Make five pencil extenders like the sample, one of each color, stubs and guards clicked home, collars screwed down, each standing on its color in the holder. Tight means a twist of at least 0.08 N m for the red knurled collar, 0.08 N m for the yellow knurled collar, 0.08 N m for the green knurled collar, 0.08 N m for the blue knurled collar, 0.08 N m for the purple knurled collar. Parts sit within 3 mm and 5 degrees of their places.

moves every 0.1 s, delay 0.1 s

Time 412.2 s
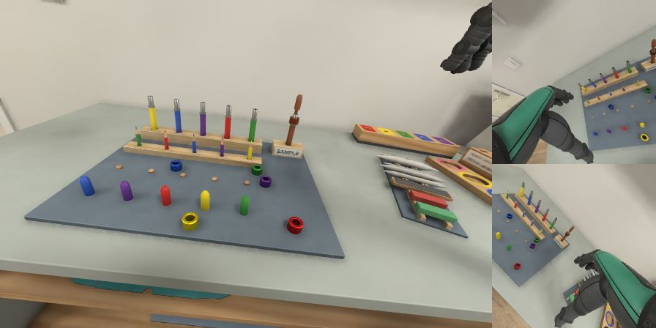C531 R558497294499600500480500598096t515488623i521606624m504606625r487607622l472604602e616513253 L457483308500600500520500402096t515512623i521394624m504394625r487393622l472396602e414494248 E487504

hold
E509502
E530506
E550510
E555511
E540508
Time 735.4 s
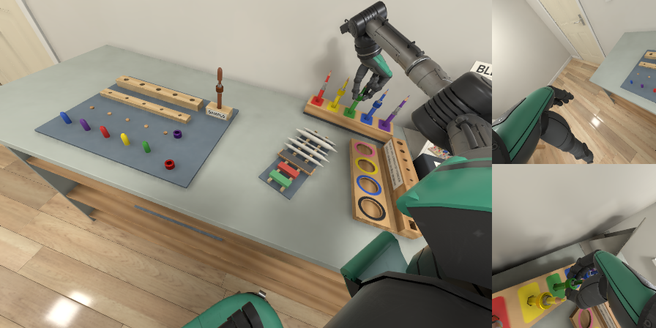C549 R601574396500599488599502516015t515532624i524562625m506562626r490541557l478542552e588536313 L384482274500600500575499434096t515512623i521394624m504394625r487393622l472396602e391494200 E468539

Ri499495499r499501499
hold
hold
hold
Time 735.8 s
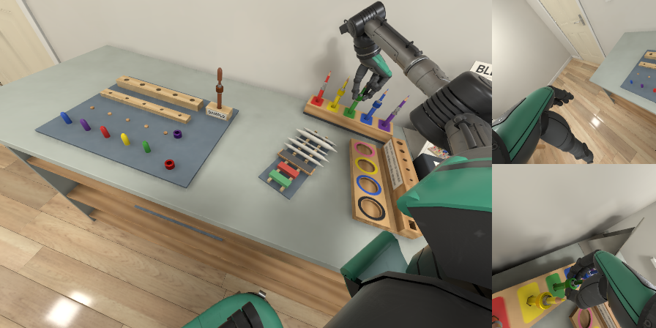C549 R601574396500599488599502516015t515532624i524562625m506562626r490542556l478542551e587536313 L384482274500600500575499434096t515512623i521394624m504394625r487393622l472396602e391494200 E468539

R499498500
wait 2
R500499499500499500500t502509497m500495498r500501499
R500499499500495500500t501504499i499498499m500498499
R499499499501476500500t500499500i500501500m500501500r500499500
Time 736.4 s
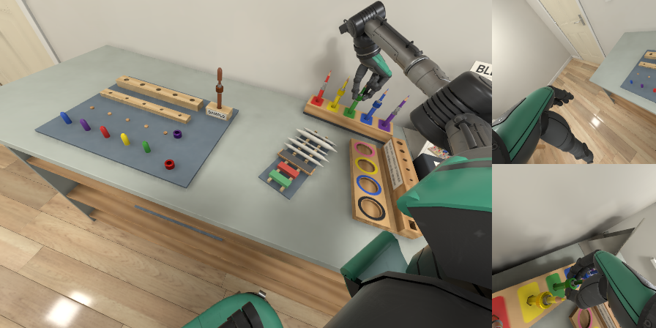C549 R601574396501599488598502519015t515532624i524562625m506562626r490543556l478542551e588536313 L384482274500600500575499434096t515512623i521394624m504394625r487393622l472396602e391494200 E468539

R499499499501456500500i500501500r500499500
R500499498500445500500t500498500i500502500m500502500
R500499498500443500500t500498500i500502500m500502500
R499500498500443501500t500497500i500503500m500503500
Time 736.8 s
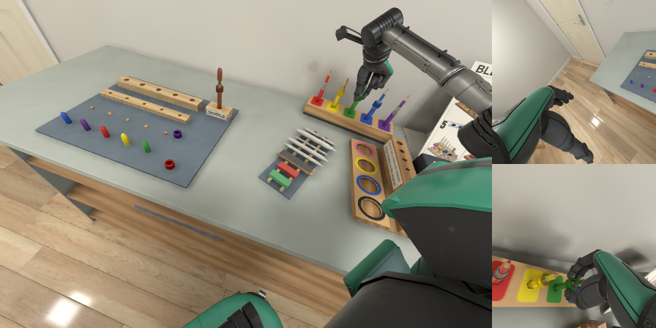C549 R601574397509599492562500579020t515530625i524564625m506565626r490542556l478542551e604533298 L384482274500600500575499434096t515512623i521394624m504394625r487393622l472396602e391494201 E468539

R500500497500443501500i500502500
R500499498501446501500m500501500r500500503l500499501
R501499498501450501500r500499503l501498505
R502499499501452501500r500499507l500499504
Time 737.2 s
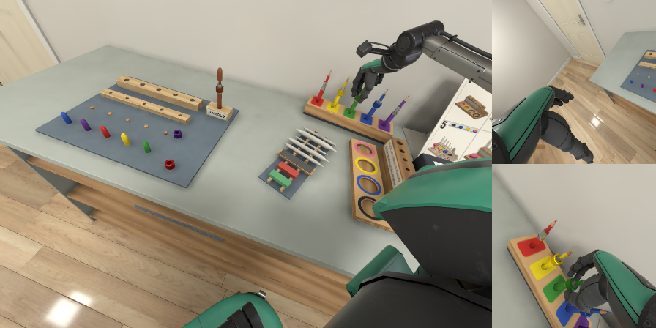C549 R601574396513599501489500599024t515528624i524566625m506567626r490541558l478541552e611528288 L384482274501600500575499434096t515512623i521394624m504394625r487393622l472396602e391494201 E468539

R502499499501453502500l500499503
R502499500500453502500l501498503
R502500500500453501500r500500502l501498503
R502499500500454500500r500500502l501499503
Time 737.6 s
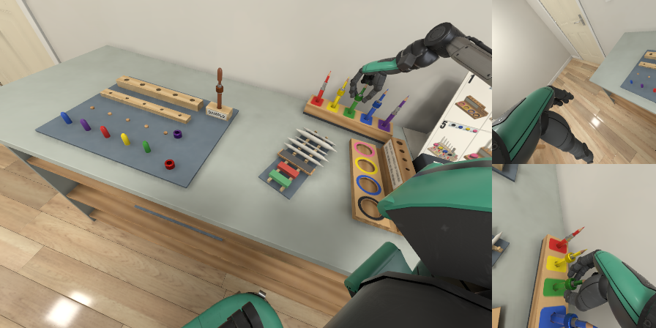C549 R602574396508599510429499570024t515528624i524566625m506566626r490540564l479538557e607531294 L384482274500600500575500434096t515512623i521394624m504394625r487393622l472396602e391494201 E468539

R500499500501467501500r500500502
R499500499500485501500r500500502
Rl500501501
hold
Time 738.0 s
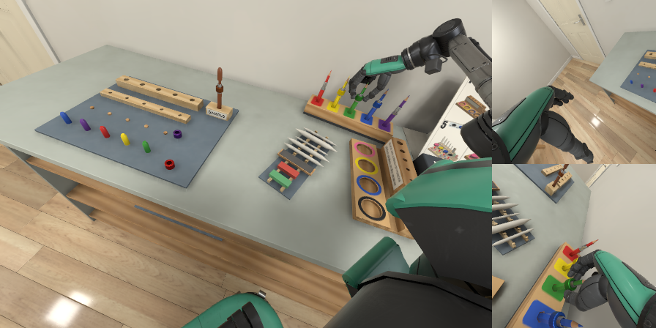C549 R602574396505599513411498546024t515528624i524566625m506566626r490540566l479539559e601533302 L384482274500600500575499434096t515512623i521394624m504394625r487393622l472396602e391494200 E468539

Rt500501500i500499500m500498499
R500500500500501500500t500505500i500495500m500494499
R500500500500503500500
R500500500500516500500t500505500i500495500m500495500
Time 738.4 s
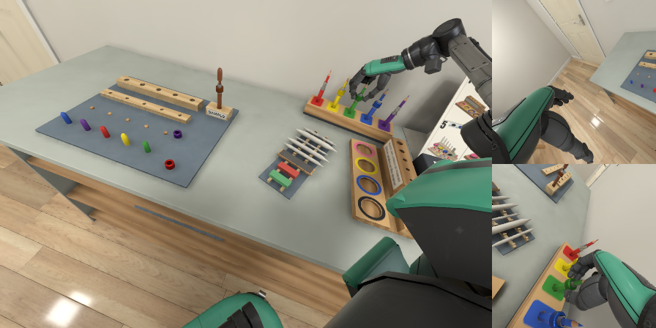C549 R602574396505599512412498548018t515530625i524563626m506562625r490540566l479539559e602533301 L384482274500600500575499434096t515512623i521394624m504394625r487393622l472396602e391494200 E468539

R500500500500533500500t500502500i499499500m501500500
R499500499500544500500t501506498i499498499m500498499r500500499e526490465
R498501499500547500500t501511496i499496498m500496498r500500497l500500497
R498500501500548500500t502512496i499494498m500494497l501500497
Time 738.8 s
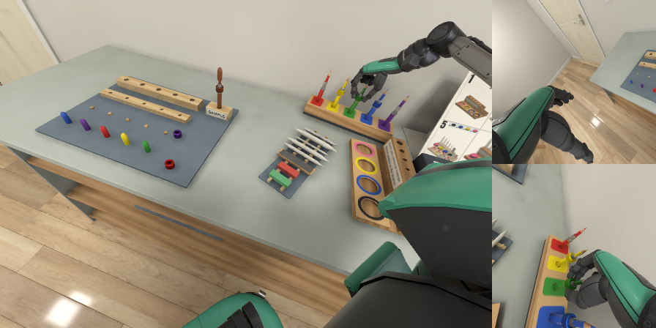C549 R601574396510599506451499587016t514532624i524563625m506562625r490540565l479539559e610529289 L384482273500600500575499434096t515512623i521394624m504394625r487393622l472396602e391494201 E468539

R499499502500548500500r500500497
R499499502501548500500i499493498r500500497l501501498
R499499501501550499500l500500498
R499499502500553499500r500500497l500500498
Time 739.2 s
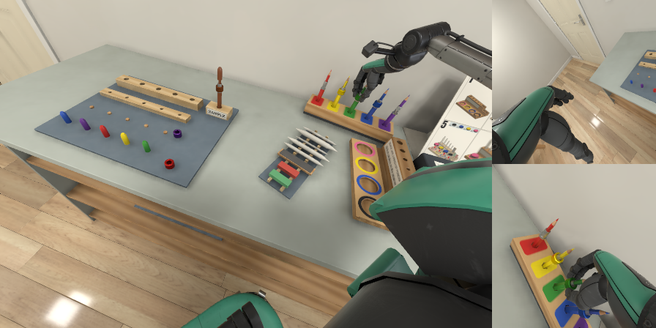C549 R601574396511599498519500598015t514532624i524562625m507562625r490540562l479540555e610529289 L384482273500600500575500434096t515512623i521394624m504394625r487393622l472396602e391494201 E468539

R500499502500556499500r500500497l500500498
R500498502500558499500e470516540
R500498502500558499500t503511497r500501497l500501498
R501498502500558499500
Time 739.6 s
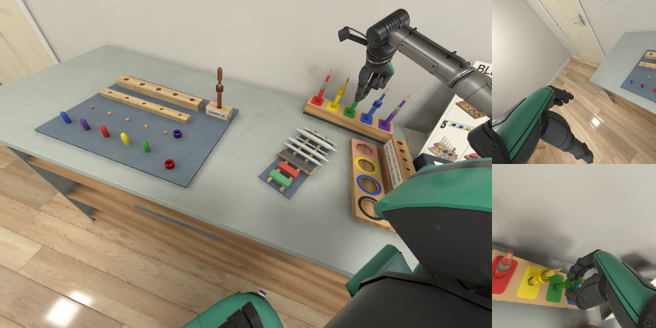C549 R601574396504599490584502554016t514532624i524562625m507562625r490540559l479540553e599535304 L384482274500600500575500434096t515512623i521394624m504394625r487393622l472396602e391494200 E468539

R500499500499545499500
R499499499499523499500i499494498m499495498r500501499l500501499
R500499499499507499500
hold
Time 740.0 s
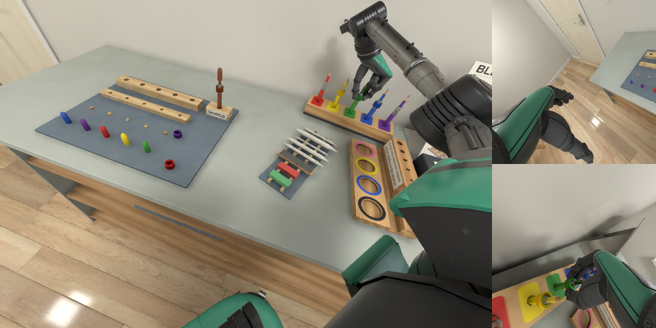C549 R601574396500599488599502516015t515532624i524562625m506562625r490542557l478541551e588537313 L384482274500600500575499434096t515512623i521394624m504394625r487393622l472396602e391494200 E468539

Rr499501499
hold
Rt502508498i499496499m500497499r500501499
R499499500500499500500t500502500i500499500m500499500r501500500
R499499500500493500500t500499500i500501500m500501500
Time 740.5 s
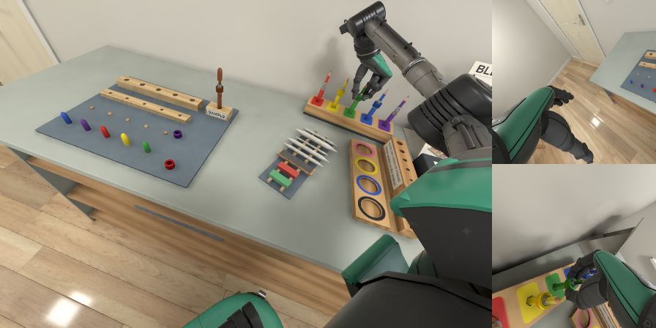C549 R601574396500599488599502516016t515532624i524562625m506562625r490542556l478542551e587537313 L384482274500600500575499434096t515512623i521394624m504394625r487393622l472396602e391494201 E468539

R500500499500474500500t500498500i500501500m500501500
R500500499500454500500t500498500i500502500m500502500
R500499498500445500500m500502500
R499499497500443501500
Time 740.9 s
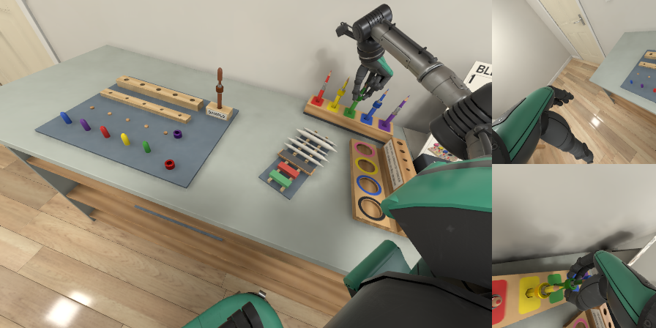C549 R601574396506599489582501558020t515529624i524564626m506564625r491542556l478542551e601535302 L384482274501600500575499434096t515512623i521394624m504394625r487393622l472396602e391494200 E468539

R499500497501442501500t500499500r499499502l500499501
R500500498501443501500m500501500r499499504l501498503e524487466
R501499498501447501500l500498505
R501499498501451501500r500499506l500500504
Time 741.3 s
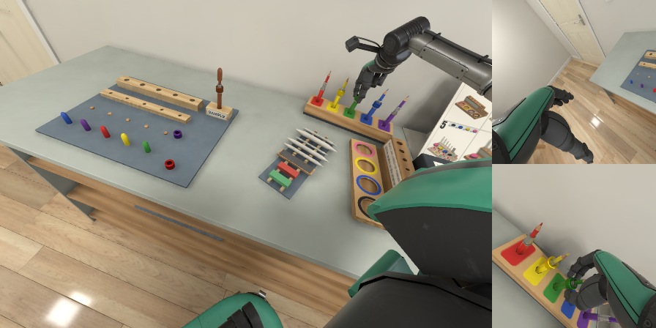C549 R601574396512599498514500599022t515528624i524565626m506565625r490541559l479540553e611529288 L384482274501600500575499434096t515512623i521394624m504394625r487393622l472396602e391494201 E468539

R502500498500452501500l500500503
R502499499500452501500i499501500r500499504l500500503
R502499500501453501500r500500502
R502499500501454501500r500500502
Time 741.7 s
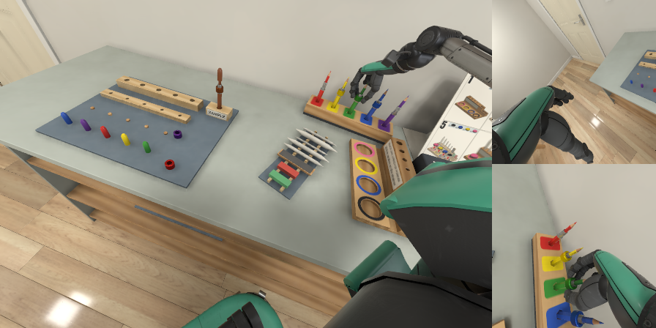C549 R601574396511599507447500585022t515528624i524566626m506565625r490540564l478540558e610530290 L384482274500600500575500434096t515512623i521394624m504394625r487393622l472396602e391494201 E468539

R502499500500455501500l501500501
R500499500500469501500
R499500500500486501500
hold
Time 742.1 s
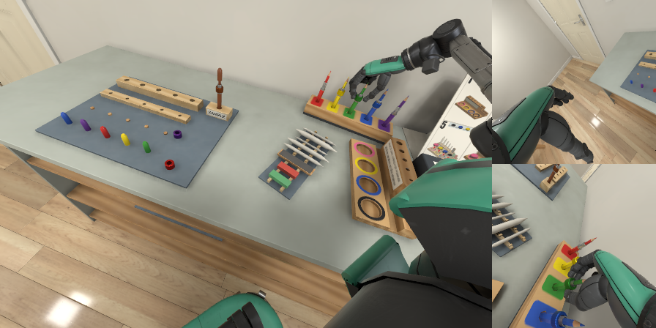C549 R602574396505599513412498547023t515528624i523566626m506565625r490540566l479539559e601533301 L384482274500600500575499434096t515512623i521394624m504394625r487393622l472396602e391494200 E468539

hold
hold
hold
hold
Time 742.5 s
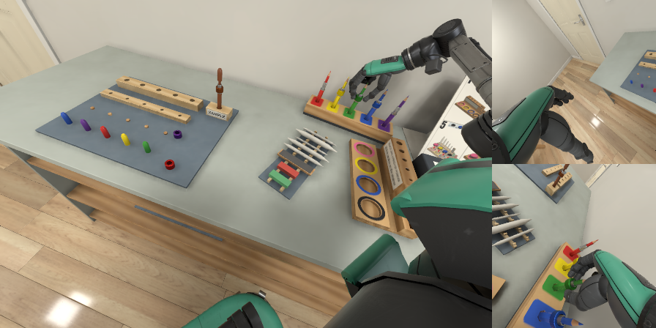C549 R602574396505599513411498546023t515528624i523566626m506565625r490540566l479540559e601533302 L384482274500600500575500434096t515512623i521394624m504394625r487393622l472396602e391494201 E468539

R500500500
hold
hold
R500501500500501500500t500504500i500495500m500496500
R500501500500506500500t500505500i500494500
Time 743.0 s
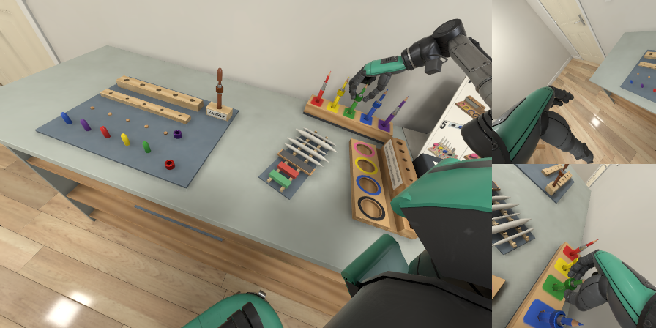C549 R602574396505599513412498547022t515529624i523565626m506565625r490540566l479540559e601533302 L384482274500600500575499434096t515512623i521394624m504394625r487393622l472396602e391494201 E468539

R500500500499521499500i500494500m500496500
R500500500499537499500t500501500i500498500m501500500
R499500500500545500500t501506498i500497499m500498499r500500499
R498500500501548500500t502510497i499496498m500496498r500500497l500500498
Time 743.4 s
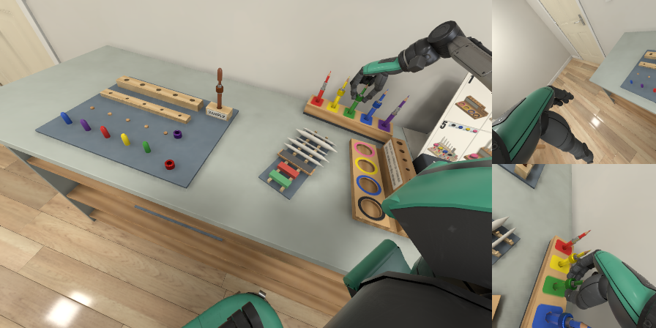C549 R602574396510599507441500581017t514531625i524562626m507563625r490540566l479540559e609530291 L384482274500600500575499434096t515512623i521394624m504394625r487393622l472396602e391494201 E468539

R499500501501548500500t502512496i499495498m499494497e509495484
R499499502501547500500r500500497l501500497
R499499502501548500500i499495499m500493498r500500497
R499499502500551500500t501510497l501501498
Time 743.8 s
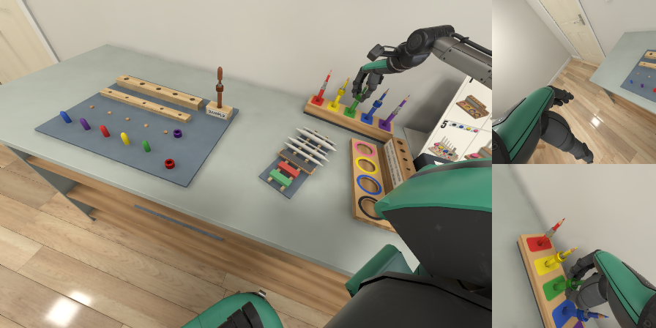C549 R601574396512599499506500600015t515532624i524561625m506563625r490540562l479540556e611529288 L384482273500600500575499434096t515512623i521394624m504394625r487393622l472396602e391494201 E468539

R500499502500555500500r500500497l500500498
R501499502500557499500l500500498
R501499502500557499500r500500497l500500498
R501499501499558499500e458513542
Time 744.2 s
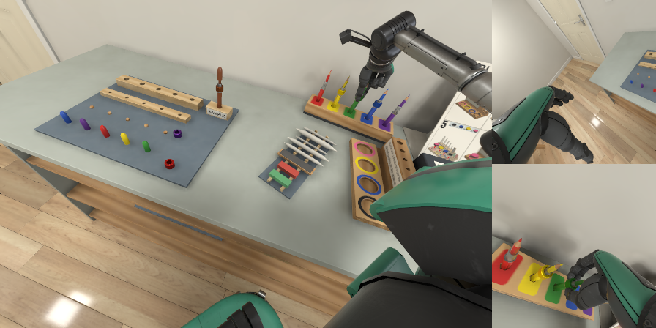C549 R602574396506599491576501565015t515532624i523561626m507562625r490540559l479540554e602534301 L384482273500600500575500434096t515512623i521394624m504394625r487393622l472396602e391494201 E468539

R501499500499556500500t501511497r500501498l500501498
R500498499499539499500
R499500498499517499500
R499499499499504500500t501510498i500497499m499495498r499501499l500501499
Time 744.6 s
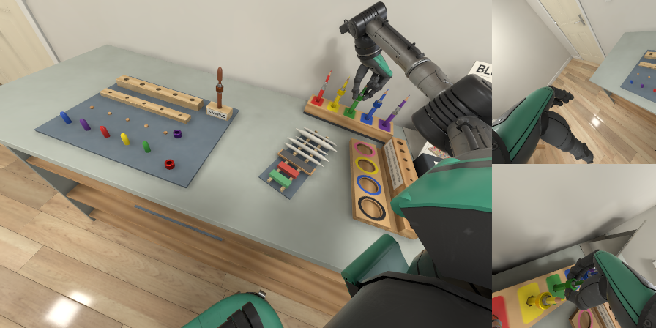C549 R602574396501599488599501516015t515532624i523560626m507562625r490541557l479541552e588536313 L384482274500600500575499434096t515512623i521394624m504394625r487393622l472396602e391494200 E468539

R500499499t501508498m499496498
Rr500501499
Rr500502499
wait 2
R500499498
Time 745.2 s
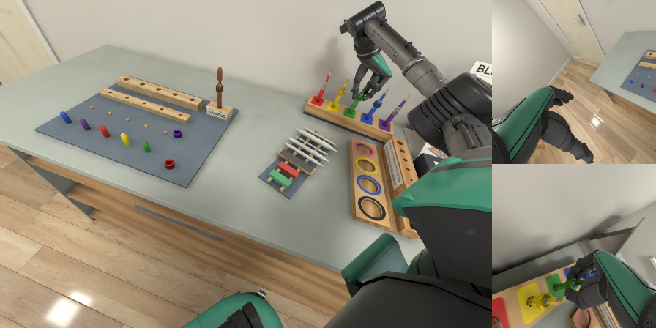C549 R601574396500599488599502515015t515532624i524561626m506563625r490543556l478542551e587536314 L384482274500600500575499434096t515512623i521394624m504394625r487393622l472396602e391494200 E468539

hold
hold
R500499499500499500500t500506498i499497499
R500499499500494500500t500503499i500499499m500498499
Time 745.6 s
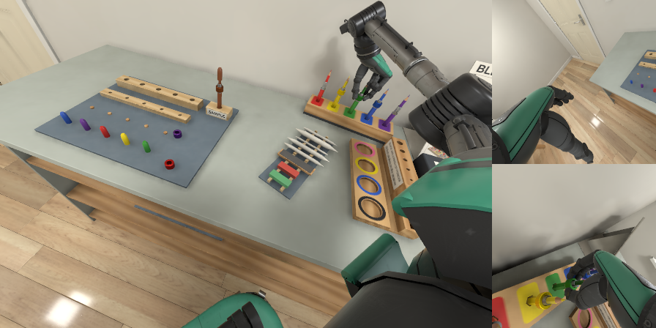C549 R601574396500599488599502516015t516532624i524561626m506563625r490543556l478542551e588536313 L384482274500600500575499434096t515512623i521394624m504394625r487393622l472396602e391494200 E468539

R500499499500476500500t500499500i500501500m500501500
R500499499500456500500t500499500
R500499498500445500500t500498500i500502500m500502500
R499500497500443500500t500498500i500503500m500503500
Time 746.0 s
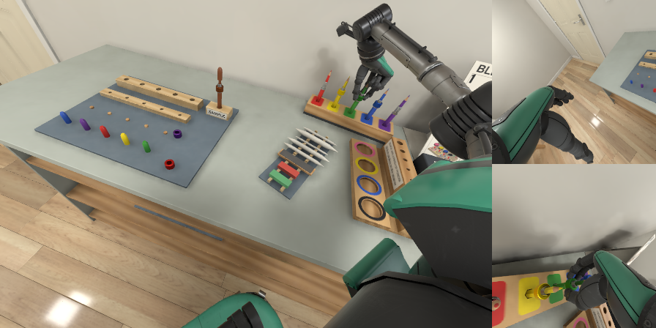C549 R601574396506599489583501556019t516530624i524562626m506564625r490543556l478542551e601534302 L384482274501600500575499434096t515512623i521394624m504394625r487393622l472396602e391494200 E468539

R499500497501443501500t500498500m500502500
R499500498501443501500t500499500
R500499498501446501500i500502500r500499502l500499502
R500499498501450501500r500497504l501498503
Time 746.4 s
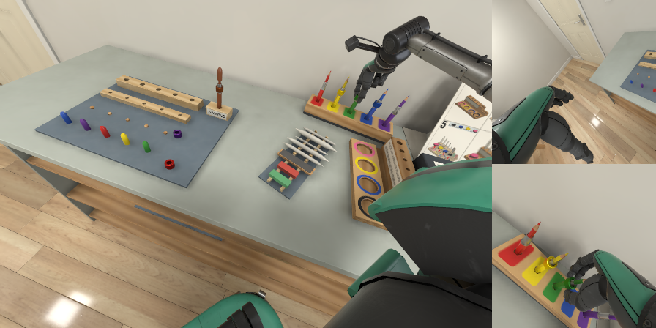C549 R601574396513599498516500599023t516528624i524565626m506566625r490543556l478542551e611528288 L384482274501600500575499434096t515512623i521394624m504394625r487393622l472396602e391494201 E468539

R501499499501452501500t499500500i500501500r500497504l501497503
R502499500501453501500r500499505l500499504
R502499500500454501500r500500504
R502499500500454501500l500500503
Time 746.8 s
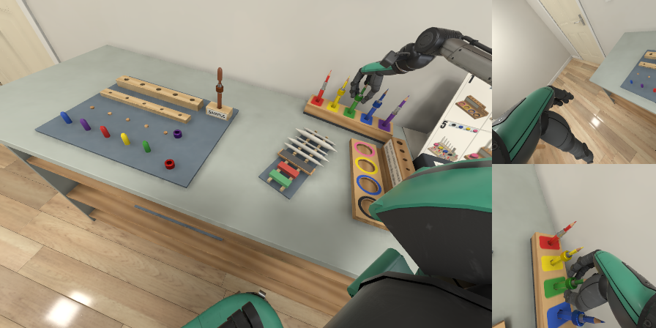C549 R602574395512599508450499586024t515528624i524566626m506566625r490540561l478539555e610529289 L384482274500600500575499434096t515512623i521394624m504394625r487393622l472396602e391494201 E468539

R501499500500454501500r500500502l501499502
R500499500500466501500r500500502l501499502
R499500500500484501500r500500502
Rr500500502l500500501
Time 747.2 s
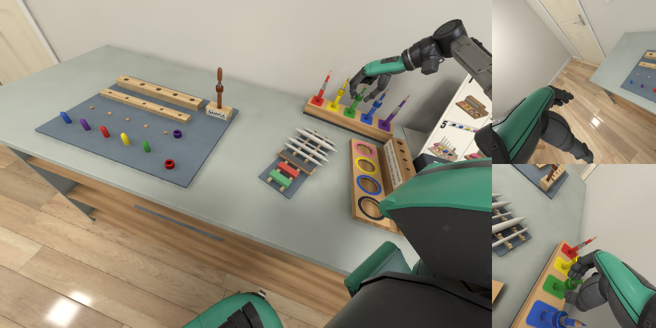C549 R602574395505599513412498548024t515528624i524566626m506566625r490540564l479538558e602533301 L384482274500600500575499434096t515512623i521394624m504394625r487393622l472396602e391494200 E468539

Rl500501501
R500499499t500501500i500498500m501499500
Rt500505500i500494500m501495500
R500500500500502500500
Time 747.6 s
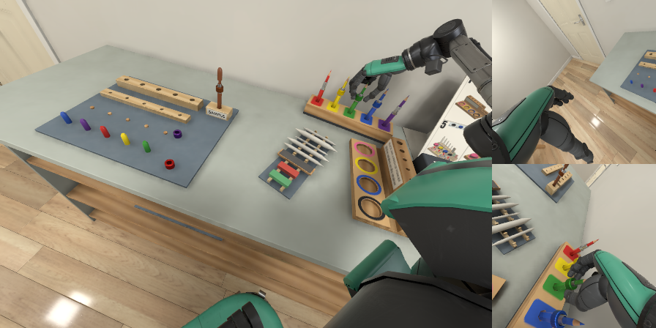C549 R602574395505599513412498547022t515528624i524565626m506565625r490540566l479539559e602533301 L384482274500600500575500434096t515512623i521394624m504394625r487393622l472396602e391494201 E468539

R500500500500517500500t500504500i500494500m500495500
R500500500499535499500t500499500i499494500m499500500
R499500499500546500500t500502499i499498499m499498499e524488466
R498500500501548500500t501507498i499498499m500496498r500500499l500500499
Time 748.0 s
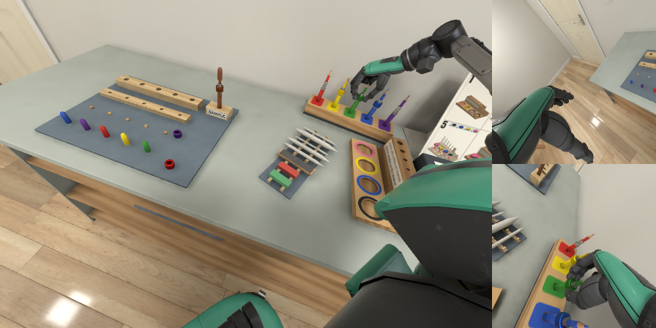C549 R602574395509599509432500573017t515530625i524559626m506564626r490540566l479539559e609530291 L384482274500600500575499434096t515512623i521394624m504394625r487393622l472396602e391494201 E468539

R499500501501548500500t502512497i499497498m500493497r500500497l500500497
R499499502500548500500t502512497i499496499m500492497l501500497e503497496
R500499502500548500500r500500497
R500499502501550499500r500500497l501501498
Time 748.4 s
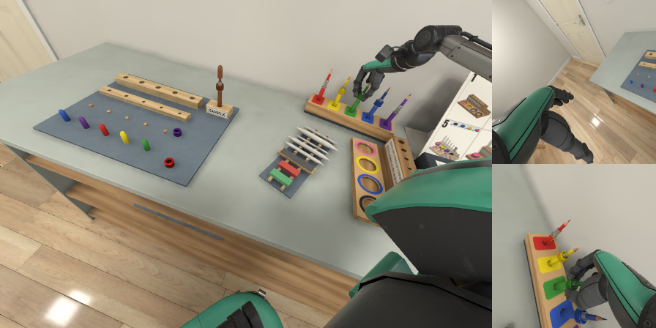C549 R601574395512599500494500600015t515532624i524559625m506564626r490540563l479539557e611528288 L384482273500600500575500434096t515512623i521394624m504394625r487393622l472396602e391493200 E468539

R500500502500554499500t500510497i499495498l501500498
R500499502500556499500r500500497l500500498
R501499502500557499500r500500497l500500498
R501499501500557499500
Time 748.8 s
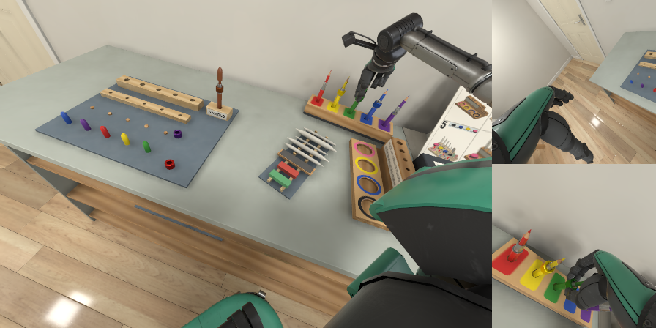C549 R601574396508599492565501576015t515532624i524559625m506563626r490540560l479540554e602534300 L384482274500600500575499434096t515512623i521394624m504394625r487393622l472396602e391494200 E468539

R501499501499557499500r500501497l500501498e450510545
R500499500499543499500
R499498499499521499500
Rt500511497r499501499l500501499
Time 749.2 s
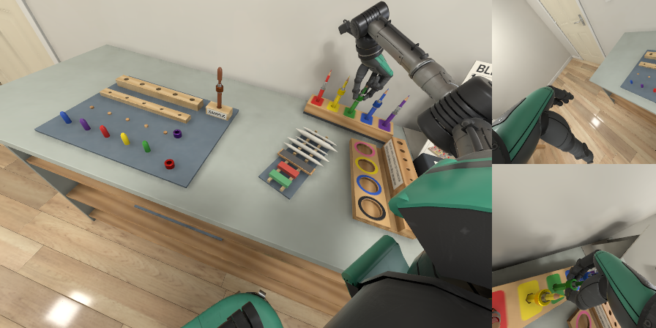C549 R602574396500599488599502517015t515532624i524559625m506563626r490541557l479541552e588536313 L384482274500600500575499434096t515512623i521394624m504394625r487393622l472396602e391494200 E468539

hold
Rt500510497i500497499
Rt500505499i500498500m500496499
R499499499500498500500t500499500i499500500m500501500r501500500l500499500
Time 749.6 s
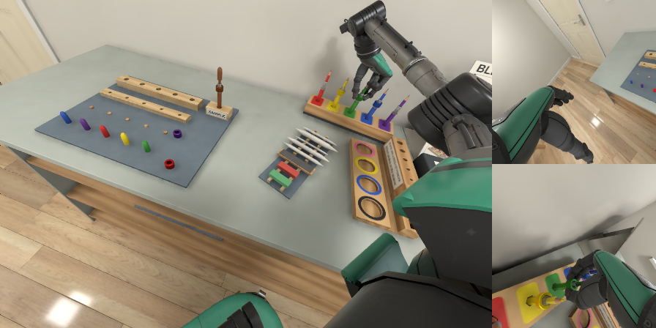C549 R601574396500599487599502515015t515532624i524559625m506563626r490542557l478542551e587536314 L384482273500600500575500434096t515512623i521394624m504394625r487393622l472396602e391494201 E468539

R500499499500484500500i499501500
R500500499500462500500t500498500i500502500m500501500
R500500498500448500500t500498500i500502500m500502500
R499499497500443501500t500498500i500502500
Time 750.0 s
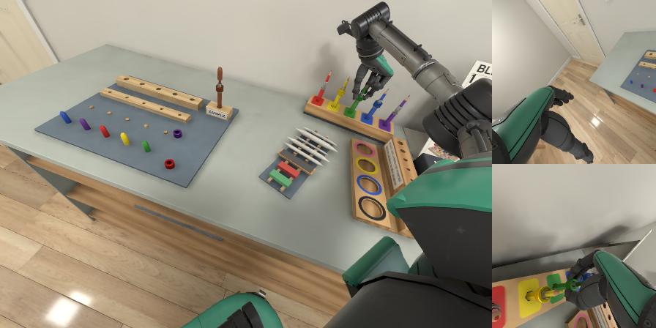C549 R601574396506599488587501549019t515529624i524561625m506565626r491541557l478541551e599535304 L384482274501600500575499434096t515512623i521394624m504394625r487393622l472396602e391494200 E468539

R499499498500443501500t500498500
R499499498501443501500
R499499498501445502500t500501500
R501499498501448502500t500501500i500502500r500499502l501500501
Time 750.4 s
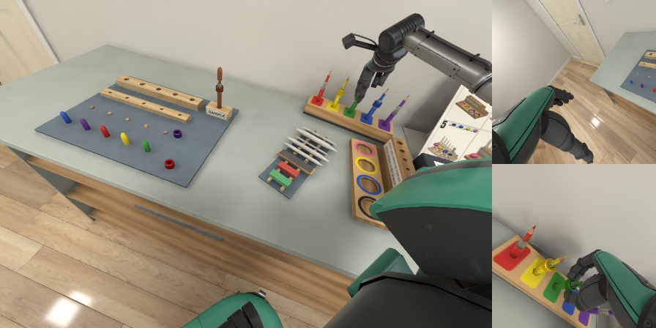C549 R601574396513599496524501597023t515527624i523563625m506567626r491541557l478541551e610529289 L384482274501600500575499434096t515512623i521394624m504394625r487393622l472396602e391494201 E468539

R501499498501451502500
R502499499501452501500l500500502
R502499500501452501500r499500502
R501498500501453502500i500501500l500499504
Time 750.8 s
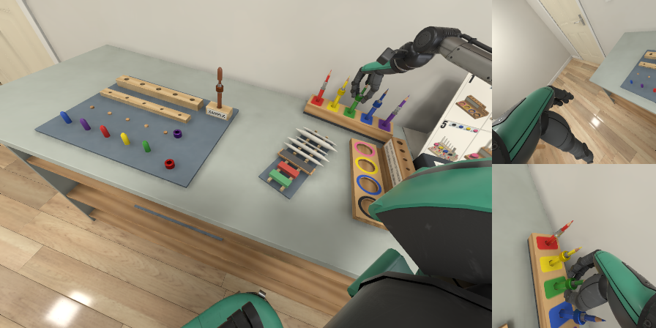C549 R602574395512599506455500589023t515528624i523565625m506567626r491541559l478541553e610529289 L384482273500600500575499434096t515512623i521394624m504394625r487393622l472396602e391494201 E468539

R501498500500454501500m500500499r500500502l501499504
R501498500500461501500r500500502l501499504
R500500500500478501500r500500502
Rt500499500r500500502l500500502
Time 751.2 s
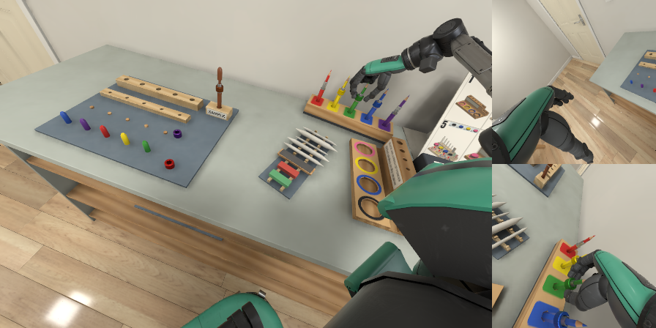C549 R602573395505599512413498549023t515528624i523565625m506566625r490541561l479539557e602533301 L384482274500600500575500434096t515512623i521394624m504394625r487393622l472396602e391494200 E468539

R500499499500499500500m500499500r500500502l500500502
R500499499r500500502
Rr500500502
Rr500500502
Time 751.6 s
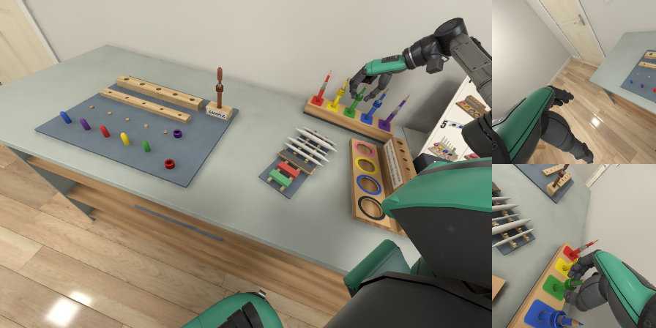C549 R602573395504599513412498547023t515527624i523566625m506566625r490541564l479539559e601533302 L384482273500600500575500434096t515512623i521394624m504394625r487393622l472396602e391494201 E468539

Rt500503500i500497500m500498500r500500502
R500501501500501500500t500505500i500495500m500495500
R500502501500505500500t500505500i500495500
R500502502499521499500t500505500i500494500m500498500
